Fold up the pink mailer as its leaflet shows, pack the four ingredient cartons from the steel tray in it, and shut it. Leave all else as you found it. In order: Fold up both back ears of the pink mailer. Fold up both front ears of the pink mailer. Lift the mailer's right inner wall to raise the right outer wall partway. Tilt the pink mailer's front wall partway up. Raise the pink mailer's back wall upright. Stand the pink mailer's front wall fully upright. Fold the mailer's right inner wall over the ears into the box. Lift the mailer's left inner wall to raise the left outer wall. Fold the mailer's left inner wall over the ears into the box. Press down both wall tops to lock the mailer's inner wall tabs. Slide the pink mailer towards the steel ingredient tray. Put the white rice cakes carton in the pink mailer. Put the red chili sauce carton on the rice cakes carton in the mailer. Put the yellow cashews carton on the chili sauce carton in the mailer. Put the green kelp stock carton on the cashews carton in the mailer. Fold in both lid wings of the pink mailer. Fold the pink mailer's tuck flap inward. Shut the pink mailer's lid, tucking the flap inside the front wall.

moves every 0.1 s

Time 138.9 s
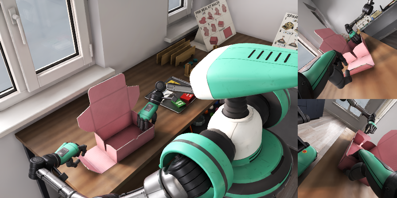C537 R504748508503598482433489427004t515537623i521556624m505556622r488555620l473558609e597701517 L432737458528587542451550429007t516469605i518437608m506456574r490459566l478461559e471702374

L502495499t506517508i499492500
Rr500497499 L497490495501500498500t505516506
L491489490503500498500t503509502
Rt499526489i499485494m500493498l500499500 L483494484506500497500t497496497
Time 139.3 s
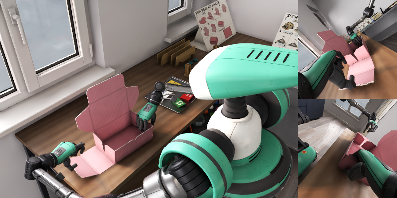C537 R503748507502598482433488427004t515539623i521558624m505557622r488556620l473558609e597701517 L430733455530585543452553430028t521486611i517430608m506456574r490459566l478461559e470701373

L479503480507500495500t496491495
Rt499525489l500499500 L485506485506500496500t496492496
L493503493
L499501499
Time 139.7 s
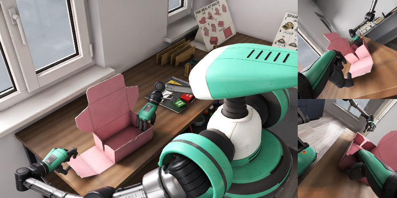C537 R503748507502598482433488427003t515539623i520558625m505557623r488556621l473557609e597701517 L425734450533580549454559434019t517477606i517430608m506456574r490459566l478461559e468698377

hold
hold
L499509502495500503500
L498522504489501507500
L498529506485501510500
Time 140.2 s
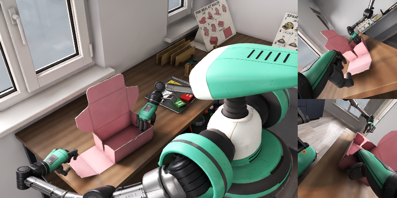C537 R503748507502598482433488427003t515539623i520558625m505557623r487556621l473557609e597701517 L425739451530585543451552430019t517477606i517430608m506456574r490459566l478461559e468697379

L498530507485501510500
L504523510489501508500
L511512514494500504500
L514499513497500502500
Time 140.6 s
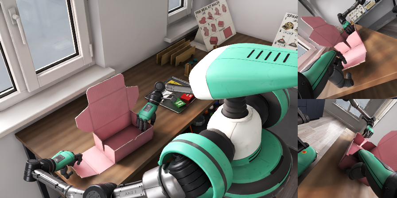C537 R503748507502598482433488427003t515539623i520558625m505557623r487556621l473557609e597701517 L426749454520594528445535424019t517477606i517430608m506456574r490459566l478461559e468698381

L511489510498499501500t500501500i500502500e501503488
Rr501495498l500499500 L509484508499499502500t500497500i500505500
L509486508499499501500i501505500
L508489508499500501500t501499500i501505500
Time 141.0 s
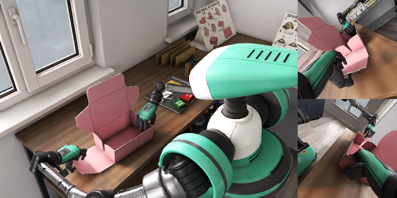C537 R503748507502598482433488427003t515539623i520558625m505557623r488556621l473557609e597701517 L430744458518595526446532422015t516476607i517434608m506456574r490459566l478461559e469700376

L507491507t500502500i501505500
L506493503i500505500
L505495498i500505500
L503497497500501499500i500505500
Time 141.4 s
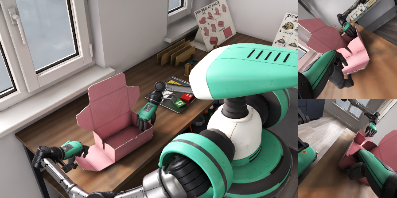C537 R503748507502598482433488427003t515539623i520557625m505557623r488556620l473556609e597701517 L433741459517595526445531422015t516478607i518440608m506456574r490459566l478461559e469700375

Li501506500
Li501506500
Li501506500
Lt500496499i500502498
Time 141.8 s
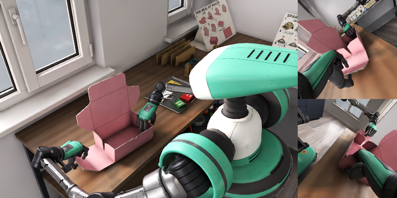C537 R503748507502598482433488427003t515539623i520557625m505557623r488556620l473556609e597701517 L433740459519595525445531423011t516478607i519447609m506456574r490459566l478461559e469700375

Lt501490497i501506494m500500498r500500498l501500498
Lt502484495i503511491m500500497r500500497
Lt502484493i503512491m500500497r500500497l501500497
Li502509494m500500497r500500497
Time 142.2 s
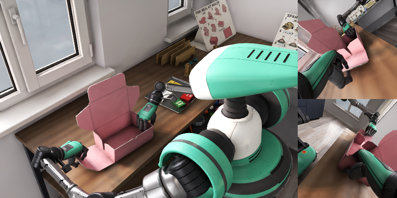C537 R503748507502598482433488427003t515539623i520557625m505557623r488555620l473556609e597701517 L433740459519595525445531423000t517468605i520452604m506456571r490459564l479461557e469700375

Lt502484492i503514492m500500497r500500497l500500498
Lm500500497r500500497l500500498
Lt502485490i503516489m500500497r500500497l500499498
Li504516488m500500497r500500497l501499498
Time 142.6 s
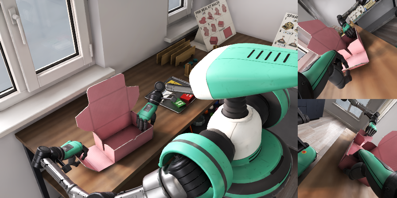C537 R503748507502598482433488427003t515539623i520558625m505557623r488555620l473556609e597701517 L433740459519595526445532423000t517466607i520451606m507456567r490459560l479460554e469700375

hold
Lm500500497r500499497l500499498
L500496501498500502500
L500490504496500503500
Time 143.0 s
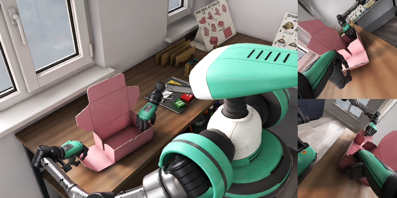C537 R503748507502598482433488427003t515539623i520558625m505557623r488555620l473556609e597701517 L433739459517595524444530423000t517466607i520451606m507456564r490458557l479459552e469700375

L505483509493500505500m500499499r499499499l500499499
L512480513490500507500
L518477517489500508500
L521478520489500507500
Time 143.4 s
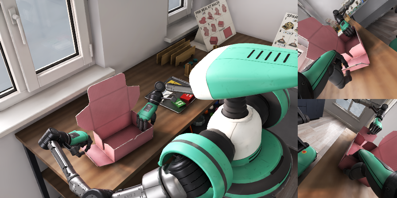C537 R503748507502598482433488427003t515538623i520557625m505556623r488555620l473556609e597701517 L437731464507599511442513420000t517466607i520452607m507453563r490457556l478458551e467697376

L523478522490500507500
L525480524490500506500
L529482527491500505500
L531486529492500504500t503484487i503513489
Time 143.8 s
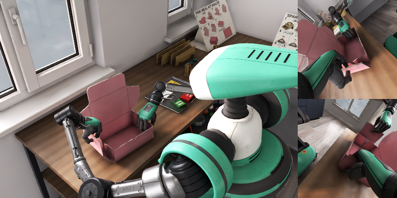C537 R503748507502598482433488427003t515538623i520557624m505556623r488555620l473556609e597701517 L446723471498600499441498419000t516468608i520454606m507453563r490457556l478458551e466693382

L534493531492500504500
L535501533491499505500
L533509532490499505500
L530515530491499505500t504483489i503511491
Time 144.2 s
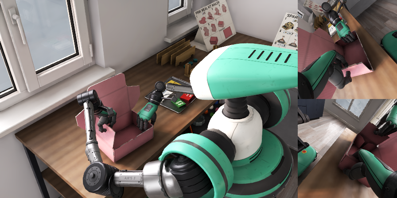C537 R503748507502598482433488427003t515538623i520557624m505556623r488555620l473556609e597701517 L460721484487598485442480421001t515470611i520455606m507452563r489457556l478458551e467690394

L516509517499499498500t503491494i501504497m500501500
L493493498510498490500t501498497i500499499m500499500
L473483478520498484500t502499497e493508461
L461487465524499482500t501501498i500500498e495511452
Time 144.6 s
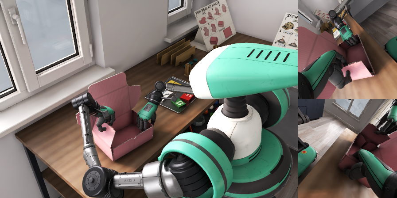C537 R503748508502598482433488427003t515538623i520557625m505556623r488554620l473556609e597701517 L456718482499600500441500419002t515469609i520452607m507453563r489457556l478458551e467692392

L457497460524499482500t501502499i500499499
L458507462524499482500t501503499i500496500m500500501r500501501l500500501
L462515465523500483500t501507499i498485501m500502503r500502504l501502503
L466520469521500485500t500510500i498483501m500504505r500500504l501502505
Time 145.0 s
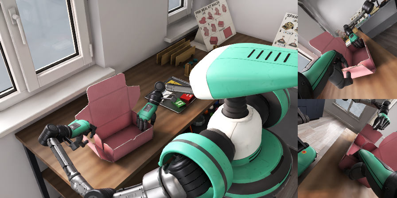C537 R503748507502598482433488427003t515538623i520557625m505556623r488554620l473556609e597701517 L440721468523592533446540426012t516475607i519442607m507454566r490458559l478459553e468698377

L471511470516501488500t499513502i497480500m499501505r500500504l500501503
L475496470511503492500t498512505i498484500m499500506r500500503l501502503
L477496468509503494500t499506502m500501505l501502503
L478511466508502493500t500500498m500501504r500500502
